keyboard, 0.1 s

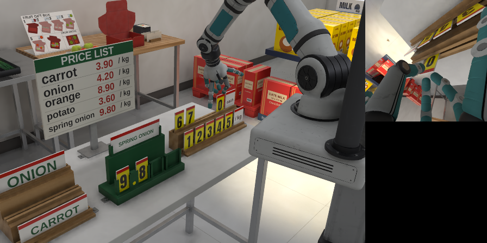R 176 598 1580, 28 91 31, -72 -2 69, 18, tips 0 -17 147, 113 -37 129, 10 13 146, -10 13 146, -112 -36 129. Base. Camera 809, 1 43 90, 100 -2 0

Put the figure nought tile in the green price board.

> d3 f4 w12
